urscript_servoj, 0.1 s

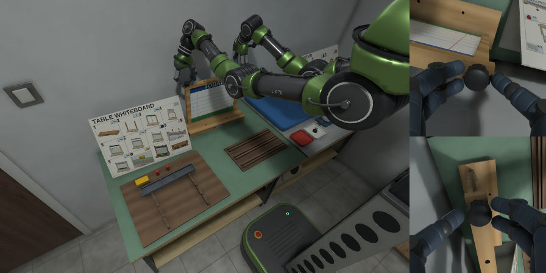R joints -18 51 65 -15 -84 -156, 742 -28 314, -9 2 -100, -98 15 9, 29, tips 0 -24 145, 12 22 146, -12 22 146. L joints 1 60 47 -36 -105 -98, 765 281 314, 1 -9 -100, -5 99 -9, 29, tips 0 24 145, 12 -22 146, -12 -23 147. Torso joints 679. Base. Camera -37 666 874, 58 -36 -73, -52 -86 1
servoj([-0.3174, 0.8830, 1.1360, -0.2591, -1.4630, -2.7211]) # right
rq_move(196) # right
set_thumb([0.000, -0.024, 0.145]) # right
set_index([0.012, 0.022, 0.146]) # right
set_middle([-0.012, 0.022, 0.146]) # right
servoj([0.0138, 1.0442, 0.8157, -0.6311, -1.8239, -1.7053]) # left
rq_move(196) # left
set_thumb([0.000, 0.024, 0.145]) # left
set_index([0.012, -0.022, 0.146]) # left
set_middle([-0.012, -0.023, 0.147]) # left
set_torso([0.679])
set_base([0.000, 0.000, 0.0000])

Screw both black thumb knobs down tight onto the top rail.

servoj([-0.3061, 0.8708, 1.1591, -0.1643, -1.4360, -2.8838]) # right
rq_move(195) # right
set_thumb([0.000, -0.023, 0.145]) # right
servoj([0.0138, 1.0906, 0.7213, -0.6362, -1.8857, -1.5426]) # left
set_middle([-0.012, -0.022, 0.147]) # left
set_base([0.000, 0.000, -0.0002])
